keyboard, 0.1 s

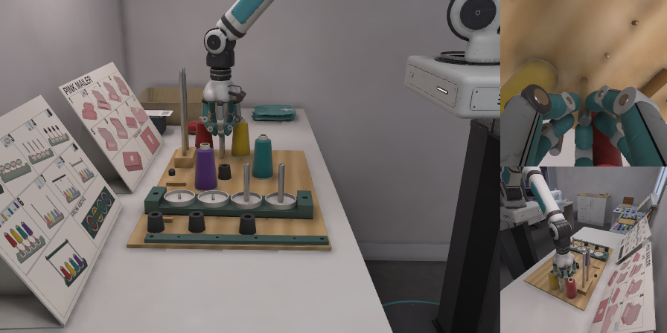R -81 375 1304, 0 100 0, -96 0 29, 20, tips 0 -18 146, 16 -6 147, 11 15 146, -10 15 147, -17 -5 147. Base. Camera 471, 0 35 94, 100 -1 0

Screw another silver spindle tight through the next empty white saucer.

> x7 thumb 0 3 0 index -3 1 0 middle -2 -2 0 ring 2 -2 0 little 3 1 0
